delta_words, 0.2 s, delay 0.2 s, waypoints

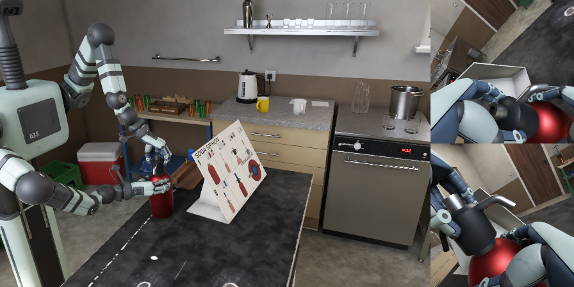R -236 630 1114, 42 14 90, 91 0 -42, 77, tips 13 -3 105, 18 85 106, 4 89 105, -10 90 102. L -229 559 1122, -1 100 1, -100 -1 6, 43, tips 13 -11 104, 20 -67 105, 5 -67 105, -8 -36 47. Base. Camera 788, -1 40 92, 100 2 0

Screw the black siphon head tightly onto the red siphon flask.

R right 2 down 4 tipleft 1 close 14t498535499i498492502m500491501r501488503 L down 2 near 2 tipnear 1 cw 42 tipleft 1 close 15t501478495i499512499m500510497r500501500 B500500500
